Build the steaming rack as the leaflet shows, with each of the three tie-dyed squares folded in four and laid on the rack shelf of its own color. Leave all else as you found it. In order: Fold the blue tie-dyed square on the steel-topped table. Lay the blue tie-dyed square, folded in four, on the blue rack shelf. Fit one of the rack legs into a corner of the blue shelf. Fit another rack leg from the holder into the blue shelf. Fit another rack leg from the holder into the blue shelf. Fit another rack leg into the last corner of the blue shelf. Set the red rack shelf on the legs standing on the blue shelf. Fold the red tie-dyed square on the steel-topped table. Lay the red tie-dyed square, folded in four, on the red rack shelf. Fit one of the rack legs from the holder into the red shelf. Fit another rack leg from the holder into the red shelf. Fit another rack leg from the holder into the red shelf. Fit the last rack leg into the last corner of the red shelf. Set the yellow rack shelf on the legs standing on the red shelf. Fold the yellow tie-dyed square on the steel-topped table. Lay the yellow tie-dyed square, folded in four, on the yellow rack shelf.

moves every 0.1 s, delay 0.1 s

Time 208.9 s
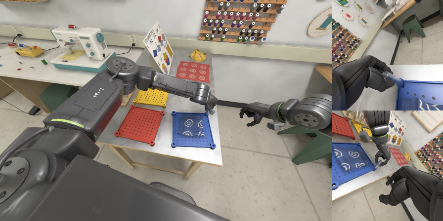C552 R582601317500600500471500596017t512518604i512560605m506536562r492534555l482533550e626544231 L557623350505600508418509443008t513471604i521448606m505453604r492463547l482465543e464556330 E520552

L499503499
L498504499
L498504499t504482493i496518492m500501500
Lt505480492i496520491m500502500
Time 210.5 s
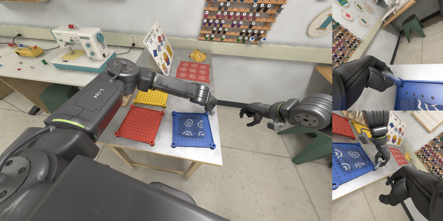C552 R582601317500600500471500596017t512518604i512560605m506536562r492534555l482533550e626544231 L557624350505600508418509443006t512470604i520448606m505455604r492463547l482465543e464557330 E520552

L499502499t506482493i495520491m500499500
Lt507479491i493521490m500502499
Lt508477490m500504498
L499501499t505477490i500522491m501502499
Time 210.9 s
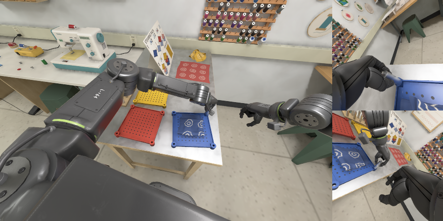C552 R582601317500600500471500596017t512518604i512560605m506536562r492534555l482533550e626544231 L557624350505600508418509443007t514471604i516447606m505455604r492463547l482465543e464557330 E520552

L498501499i497523490m501500500
L498500499i494523489m500499500
L498499501i491524488
L498499501t508479491i493523489
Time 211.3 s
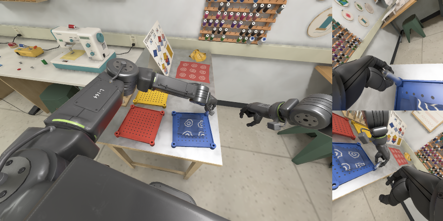C552 R582601317500600500471500596017t512518604i512560605m506536562r492534555l482533550e626544231 L557624350505600508418509443004t511469603i523448606m505455604r492463547l482465543e464557330 E520552

Lt508481492i495521491m500498501
L499498500t507486495i496517494m501496502
L499499500i498517494
L499501500t500485494i502520492m501495502
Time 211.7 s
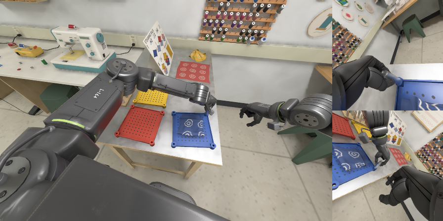C552 R582601317500600500471500596017t512518604i512560605m506536562r492534555l482533550e626544231 L557624350505600508418509443006t517470604i515446606m505457603r492463547l482465543e463557330 E520552

L499503500t498486495
L499504499
Lt499482493i499520492m500502499
L499503500t500480492i499521492m500504498
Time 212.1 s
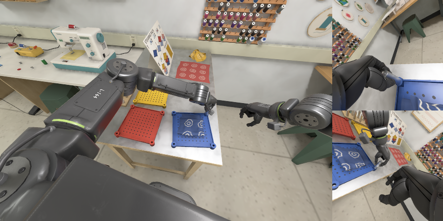C552 R582601317500600500471500596017t512518604i512560605m506536562r492534555l482533550e626544231 L557624351505600508418509443009t516471604i518447606m506452605r492463547l482465543e464557330 E520552

Lt501477491i498522491m500505498
hold
L499503500t504478491i494522490m499503499
Lt509480491i488522489m499504499
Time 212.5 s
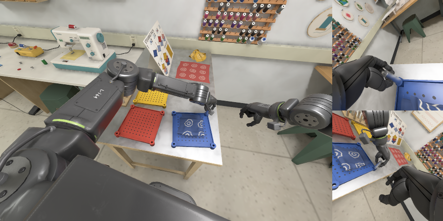C552 R582601318500600500471500596017t512518604i512560605m506536562r492534555l482533550e626544231 L557624351505600508418509443002t509467603i527451605m506455604r492463547l482465543e464558330 E520552

L498503500t511480492i489523489
L498504500t512479491i494524490
Lt513479491i493524489
L498505500500500499500
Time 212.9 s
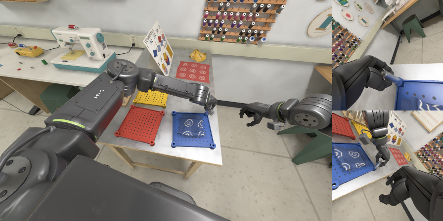C552 R582601318500600500471500596017t512518604i512560605m506536562r492534555l482533550e626544232 L557625351506600508418509443002t508467603i522449606m505456604r492463547l482465543e464558330 E520552

L498506500t514478490i495524489
hold
L499507499499500500500
L499506499
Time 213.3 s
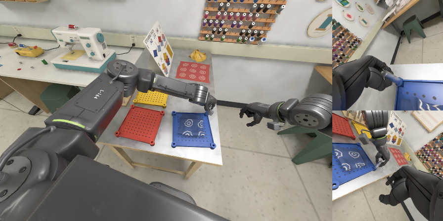C552 R582601318500600500471500596017t512518604i512560605m506536562r492534555l482533550e626544232 L557625351507599508418510443002t508467603i522449606m505456604r492463547l482465543e464558330 E520552

L499506499499501500500
Lt515478490m500502499
L498505500
L498504499500500500500
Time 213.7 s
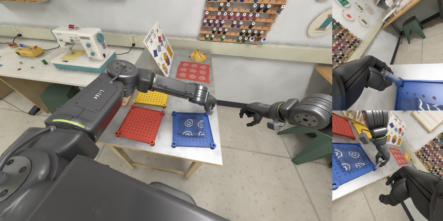C552 R582601318500600500471500596017t512518604i512560605m506536562r492534555l482533550e626544232 L557625351507599507418510444002t508467603i522449606m505456604r492463547l482465543e464558330 E520552

hold
L499503499
hold
hold
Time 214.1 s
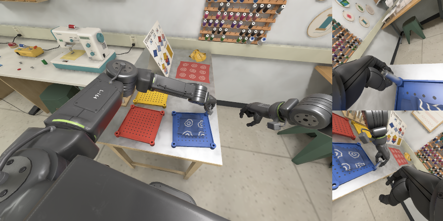C552 R582601318500600500471500596017t512518604i512560605m506536562r492534555l482533550e626544232 L557625351508599507418510444002t509467603i522449607m505456604r492463547l482465543e463558330 E520552

hold
Lt515477489m500501500
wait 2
L499503499
hold
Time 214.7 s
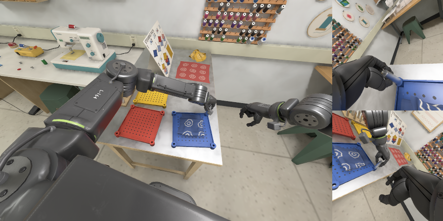C552 R582601318500600500471500596017t512518604i512560605m506536562r492534555l482533550e626544232 L557625351508599507418510444003t509468603i522448607m505456604r492463547l482465543e463558330 E520552

hold
hold
L499502499
L499501499
L498501499
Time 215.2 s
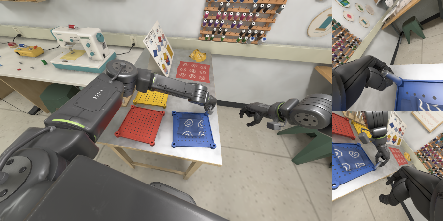C552 R582601318500600500471500596017t512518604i512560605m506536562r492534555l482533550e626544232 L557624351508599507418510444003t510468604i522448607m505456604r492463547l482465543e463558330 E520552

L498500500
L499499500
L500500500t513478490m500507495
L501499500
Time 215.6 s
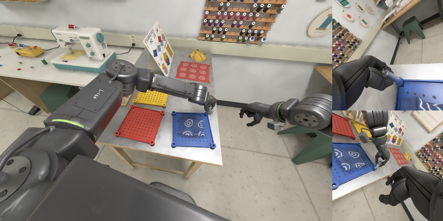C552 R582601317500600500471500596017t512518604i512560605m506536562r492534555l482533550e626544231 L557624351507599507418510444003t512468604i522448607m505457604r492463547l482465543e463558330 E520552

L501499499
L500501499
L500502499
L501502499i494526488m499501499
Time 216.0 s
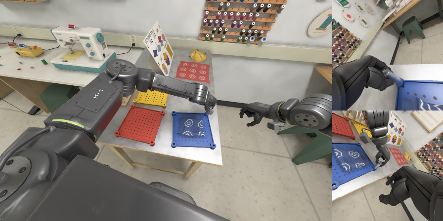C552 R582601317500600500471500596017t512518604i512560605m506536562r492534555l482533550e626544231 L557624351507599507418510444002t513469604i522448607m505462601r492463547l482465543e463558330 E520552

L501502498
hold
L500501498
hold
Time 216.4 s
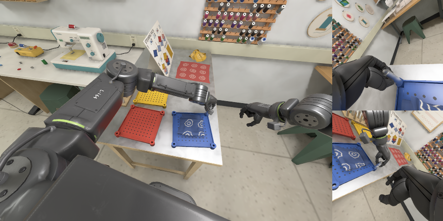C552 R582601318500600500471500596017t512518604i512560605m506536562r492534555l482533550e626544231 L557624351507599507418510444002t513469604i521448607m505462600r492463547l482465543e464558330 E520552

L499501499
L499502499
hold
L500503499
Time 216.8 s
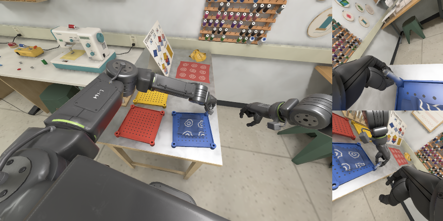C552 R582601318500600500471500596017t512518604i512560605m506536562r492534555l482533550e626544231 L557624351507599507418510444002t513469604i521448607m505462600r492463547l482465543e463558330 E520552

L500502498
L499501497
hold
L499500498
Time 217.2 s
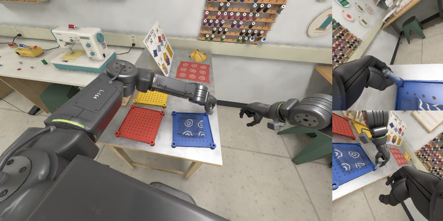C552 R582601318500600500471500596017t512518604i512560605m506536562r492534555l482533550e626544231 L557624351507599507418510444002t513469604i521447607m505462600r492463547l482465543e463558330 E520552

L498500500
hold
L498499500
L498499500
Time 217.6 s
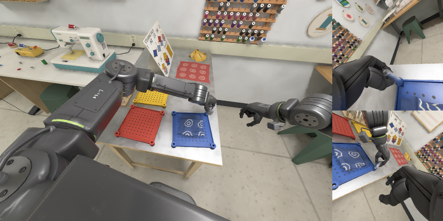C552 R582601317500600500471500596017t512518604i512560605m506536562r492534555l482533550e626544231 L556624351507599507418510444002t514469604i521447607m504462600r492463547l482465543e462558330 E520552

L499500500
L499501500t505484494i495522491m500498502
L499502500t501491497i496516494m500494503l500499500
L499502499t501488496i494518493m500496503
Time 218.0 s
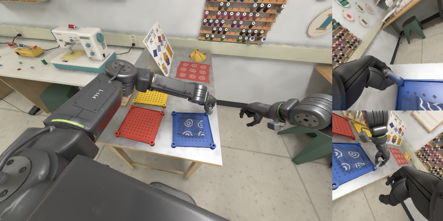C552 R582601317500600500471500596017t512518604i512560605m506536562r492534555l482533550e626544231 L556624351507599507418510444002t516470605i523448607m504462600r492463547l482465543e462558330 E520552

Lt504485494i492519492m500499500
L499502499t507482493m500502499
Lt508479491i496521491m500504497
L498502500t508477490i494522490m500504498
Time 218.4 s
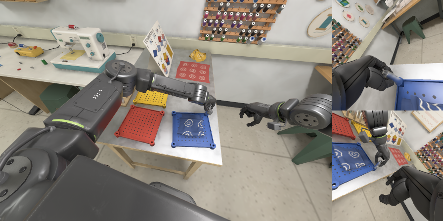C552 R582601317500600500471500596017t512518604i512560605m506536562r492534555l482533550e626544231 L556624351507599507418510444003t512470604i522448607m505459602r492463547l482464543e462558330 E520552

L499500500i491523489
L499501500t509478490i490523489
L499502500t510478490i494524489
hold
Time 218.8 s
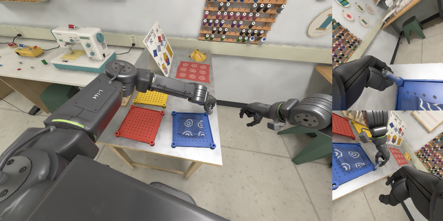C552 R582601317500600500471500596017t512518604i512560605m506536562r492534555l482533550e626544231 L556624351507599507418510444001t511469604i522448607m505461601r492463547l482464543e462558330 E520552

L499503500t510480491i496523490m500501499
Lt510477490i496524489m500502499
L499504500
L499504499499500500500
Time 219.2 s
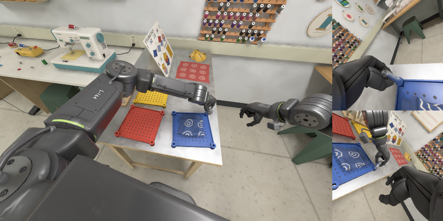C552 R582601318500600500471500596017t512518604i512560605m506536562r492534555l482533550e626544232 L557625351508599507418510444002t512469604i519448607m505461601r492463547l482464543e463559330 E520552

L499505499
hold
L499506499
hold
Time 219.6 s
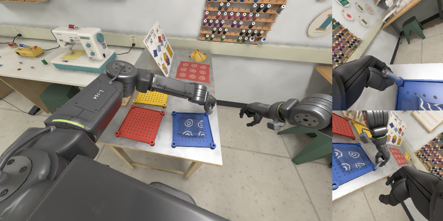C552 R582601318500600500471500596017t512518604i512560605m506536562r492534555l482533550e626544232 L557625352508599506418510444002t513469604i521448607m505462601r492463547l482464543e463559330 E520552

hold
L499504499
L499503499
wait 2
L499503499
hold
Lt510478490i495525488
L499502499
hold
L499503499
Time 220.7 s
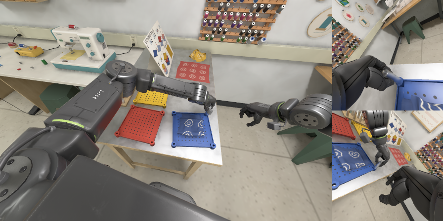C552 R582601318500600500471500596017t512518604i512560605m506536562r492534555l482533550e626544232 L557625351508600506418510444002t513469604i520448607m505462601r492463547l482464543e463559330 E520552

L499502499
L498501499
hold
L499500500
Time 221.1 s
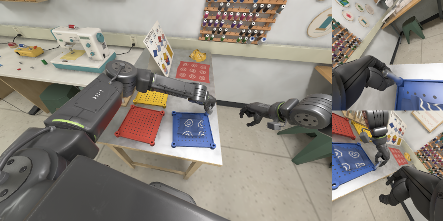C552 R582601318500600500471500596017t512518604i512560605m506536562r492534555l482533550e626544231 L557624351508600506418510444002t514469604i519448607m505462600r492463547l482464543e462559330 E520552

L499500501
Lt507478491i497525489
L500499500
L502499499
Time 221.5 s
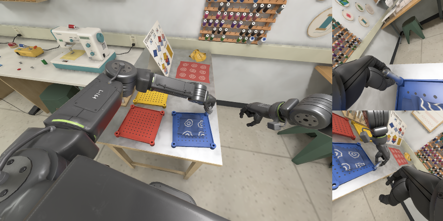C552 R582601318500600500471500596017t512518604i512560605m506536562r492534555l482533550e626544231 L556624351507600506418510444002t516470604i519448607m505463600r492463547l482464543e462559330 E520552

L501500499
L500502500t505476490i498524489
hold
L500502499
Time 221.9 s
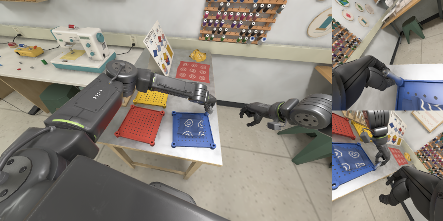C552 R582601317500600500471500596017t512518604i512560605m506536562r492534555l482533550e626544231 L557624351507600506418509444002t515471605i518448607m505463600r492463547l482464543e463559330 E520552

hold
L501501498t504476490
L500500497
hold
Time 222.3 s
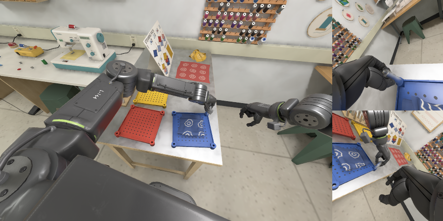C552 R582601318500600500471500596017t512518604i512560605m506536562r492534555l482533550e626544231 L557624351507600506418509444002t515471605i519448607m505463600r492463547l482464543e463559330 E520552

hold
L498499498
L498500499
L497499499
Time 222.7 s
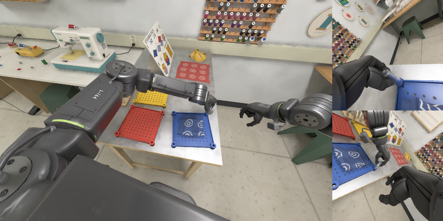C552 R582601317500600500471500596017t512518604i512560605m506536562r492534555l482533550e626544231 L557624351507600506418509444002t514470605i519448607m505463600r492463547l482464543e463559330 E520552

L497499500t504483494i498520492m500497502
L497500500t501490497i499515495m500494503
L498502500
hold
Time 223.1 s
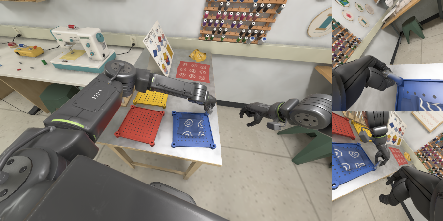C552 R582601317500600500471500596017t512518604i512560605m506536562r492534555l482533550e626544231 L556624351507600506418510444004t513471605i520449607m505461601r492463547l482464543e462559330 E520552

L498503499t503488496m500499500
Lt504485495i497516494m500501499
L498503500t504483494i496518493m500503499
L498502500t505481493i496519492m500503499
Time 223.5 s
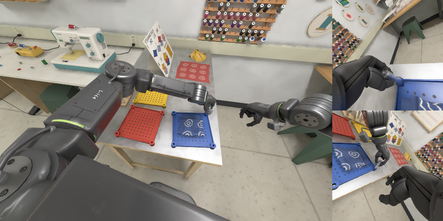C552 R582601317500600500471500596017t512518604i512560605m506536562r492534555l482533550e626544231 L556624351508600506418510444005t512470605i521448607m505458602r492463547l482464543e462559330 E520552

L498501501t505479491i496521491m500504498
L497501500t506477490i497522490m500504498
L498502500m500503498
L498502499i494522490
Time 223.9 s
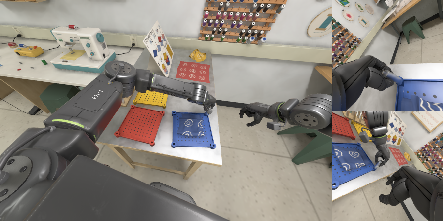C552 R582601318500600500471500596017t512518604i512560605m506536562r492534555l482533550e626544231 L556624351508600506418510444002t512469604i522449607m505461601r492463547l482464543e462559330 E520552

L498503499i493522490
L498503499
L499504499
L499504500500500499500t508479491i494523490
